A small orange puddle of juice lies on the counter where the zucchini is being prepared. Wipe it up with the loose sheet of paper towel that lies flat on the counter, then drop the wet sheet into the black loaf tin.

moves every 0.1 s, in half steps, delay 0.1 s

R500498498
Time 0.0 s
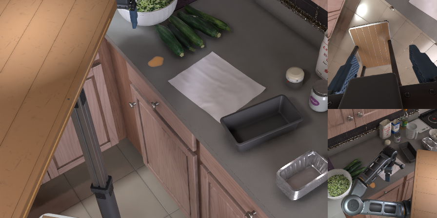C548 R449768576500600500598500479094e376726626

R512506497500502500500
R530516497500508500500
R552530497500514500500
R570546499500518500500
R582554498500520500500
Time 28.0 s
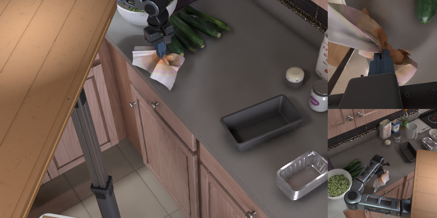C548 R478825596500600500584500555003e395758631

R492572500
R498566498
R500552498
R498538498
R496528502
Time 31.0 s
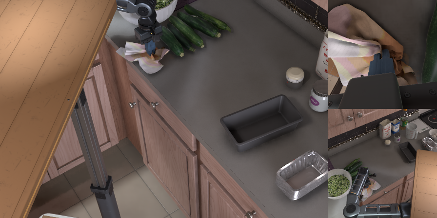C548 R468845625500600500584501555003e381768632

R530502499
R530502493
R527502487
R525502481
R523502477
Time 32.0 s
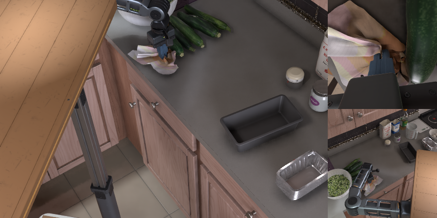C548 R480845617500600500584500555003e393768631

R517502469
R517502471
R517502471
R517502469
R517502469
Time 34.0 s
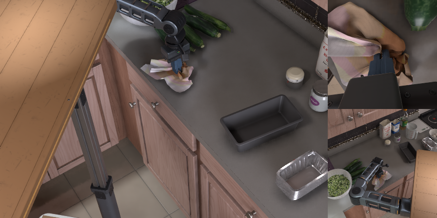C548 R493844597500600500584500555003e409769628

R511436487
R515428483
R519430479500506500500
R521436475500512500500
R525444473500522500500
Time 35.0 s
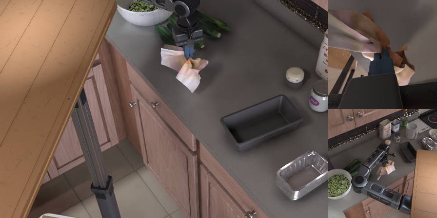C548 R506814583500600500598500521003e425753623

R534458460500536500500
R534460458500536500500
R536464458500534500500
R536470456500534498500
R540474452500536498500
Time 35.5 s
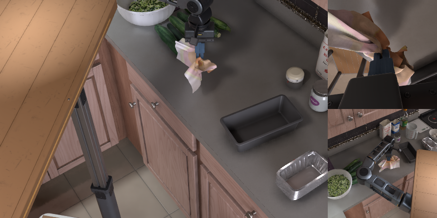C548 R516805572500600500599500488003e437749616

R543476448500536500500
R549480442500536500500
R553488439500534498500
R555494437502534498500
R555498435502536500500
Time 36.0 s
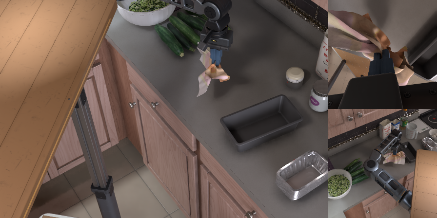C548 R530801557500600500590500456003e453747603

R555500433500536500500
R555500435500534498500
R555500435500534498500
R555500435500536498500
R555500435500536498500
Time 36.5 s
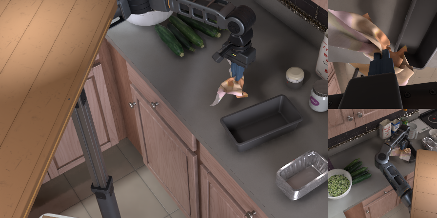C548 R546802539500600500570500428003e468749584

R555498435500534498500
R553500435500534500500
R551500439502534500500
R540498452502526498500
R526498465500518498500
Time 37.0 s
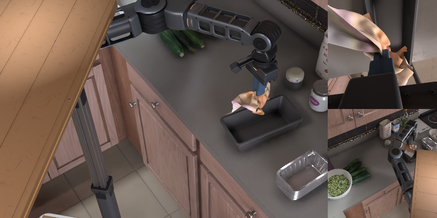C548 R560803523499600500545501411003e479750561

R513498483500510498500
hold
R498496498
hold
R498496498
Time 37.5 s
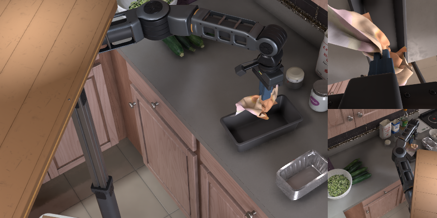C548 R562803521500600500541500409003e480750558

hold
hold
R496494500
hold
hold
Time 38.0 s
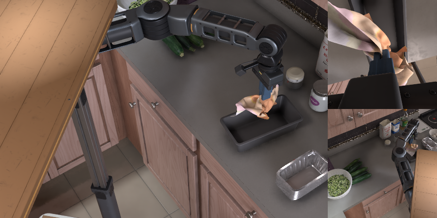C548 R562803522500600500541500409003e480750558

hold
hold
hold
hold
hold
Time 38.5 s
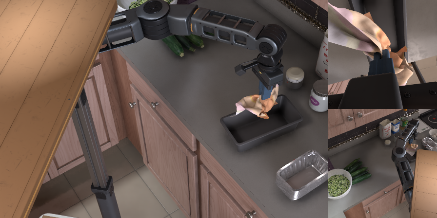C548 R562803521500600500541500409003e480750558

hold
hold
hold
R496498498500502500500
R494502496500508500500
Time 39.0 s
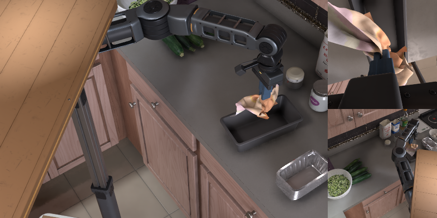C548 R562803521500600500540500408003e480750558

R492510494500516500500
R490518492500526500500
R488522491500534500500
R486524491500536500500
R486524491500536500500
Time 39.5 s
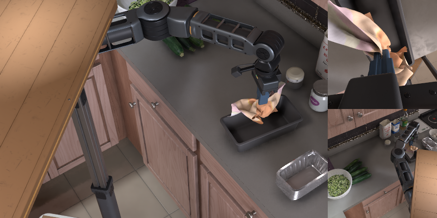C548 R560809520500600500516500401003e479753560

R488524493500536500500
R490528492500532500500
R492538494500520500500
R492550494500508498500
R494558496
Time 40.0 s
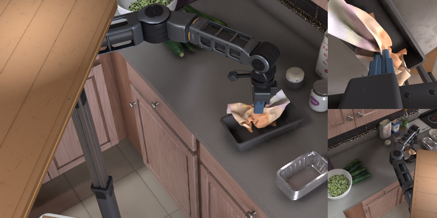C548 R558819518500600500493500400003e479759562

R498560498500500500500
R498564498
R498562498
R498554498
R498542498
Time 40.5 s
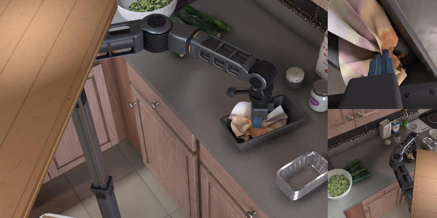C548 R558837518500600500493500400003e479768561

R496522498
hold
R498496498
hold
hold
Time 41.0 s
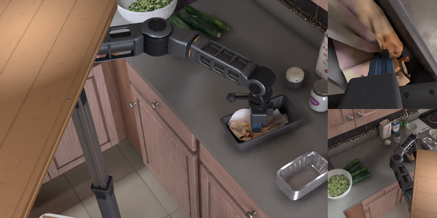C548 R557840518500600500493500400003e479770561

hold
R498494498500502500540
R498492498500502500540
R498492500500500500540
R498492500500500500540
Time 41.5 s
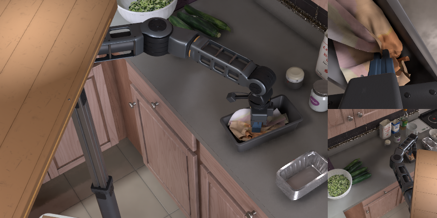C548 R557840518500600500492500400005e479770561

R498492498500500500540
R498490498500500498536
R498490498
R498488500500500500500
R498474498
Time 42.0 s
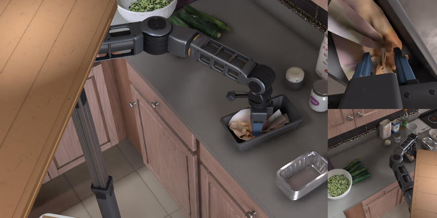C548 R557838518500600500492500400050e479769562

R498458498
R498442498
R498430500500500500517
R498418500
R496410498500500500527
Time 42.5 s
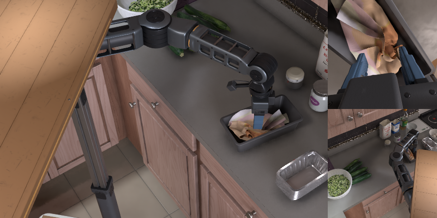C548 R558822518500600500492500400067e479760563

R498406498
R498410498500500500518
R498428498
R498450498
R498474498
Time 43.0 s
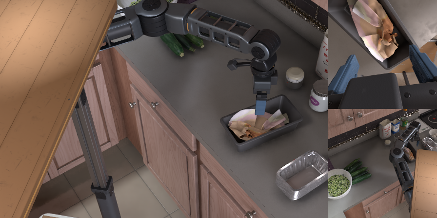C548 R558802518500600500492500400094e479749562

hold
hold
hold
hold
Re500508500
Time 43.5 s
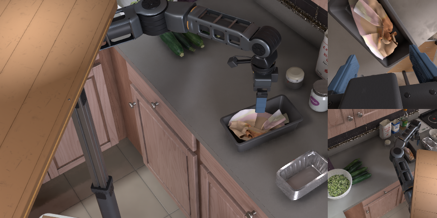C548 R558802518500600500492500400094e479749562

R496496496
hold
hold
hold
hold
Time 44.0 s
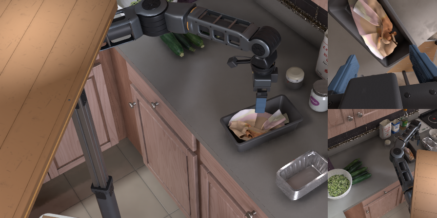C548 R557801518500600500492500400094e479750562

hold
hold
hold
hold
hold
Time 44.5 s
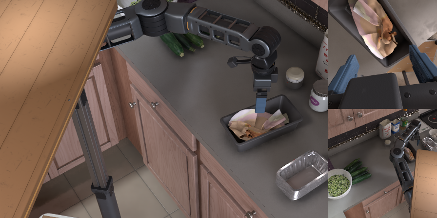C548 R557802518500600500492500400094e479750562

hold
hold
hold
hold
hold
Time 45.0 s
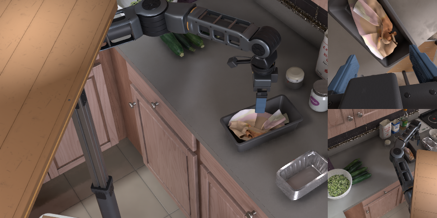C548 R557802518500600500492500400094e479750562

hold
hold
hold
hold
hold
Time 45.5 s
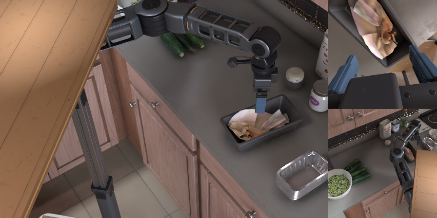C548 R557802518500600500492500400094e479750562

done
